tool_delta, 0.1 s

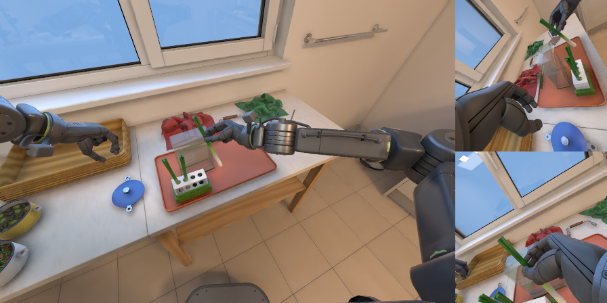R -56 320 352, -92 37 -12, -8 13 99, 7, tips 14 31 103, 20 51 105, 6 49 105, -9 36 47, -18 35 43. L -316 327 295, 0 100 0, -48 0 -88, 20, tips 13 -23 104, 20 -56 106, 5 -56 105, -8 -34 55, -18 -33 50. Base. Head -3 47. Camera 533, 0 73 68, 100 0 0

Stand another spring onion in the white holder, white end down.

R513471538515528486493t500506498i499498499m500497499r500499500l500500500 L500500500500500500501t500500500i500500500r500500500l500500500 B500500500
